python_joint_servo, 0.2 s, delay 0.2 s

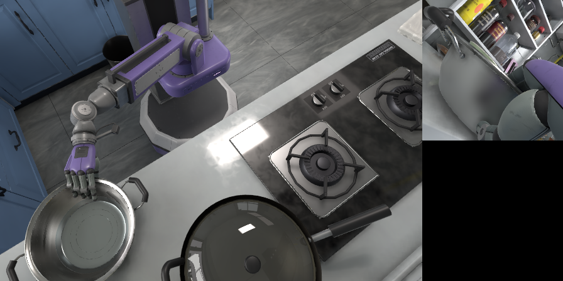R joints 65 106 27 63 -46 -65, 465 -522 840, 63 -35 -69, 66 -22 72, 22, tips 15 31 122, 21 77 123, 4 61 123, -12 59 120, -27 72 107. Torso joints 264. Camera 814 -334 1574, -36 21 -91, 56 83 -3
arm.servo_j([1.128, 1.846, 0.027, 1.101, -0.799, -1.138])
arm.gripper.move(0.022)
arm.move_thumb(0.015, 0.031, 0.122)
arm.move_index(0.021, 0.077, 0.123)
arm.move_middle(0.004, 0.061, 0.123)
arm.move_ring(-0.012, 0.059, 0.120)
arm.move_little(-0.027, 0.072, 0.107)
torso.move(0.264)

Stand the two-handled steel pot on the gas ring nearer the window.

arm.servo_j([1.129, 1.843, 0.026, 1.108, -0.793, -1.140])
arm.gripper.move(0.012)
arm.move_thumb(0.015, 0.038, 0.122)
arm.move_middle(0.004, 0.052, 0.123)
arm.move_ring(-0.012, 0.052, 0.119)
arm.move_little(-0.027, 0.069, 0.108)
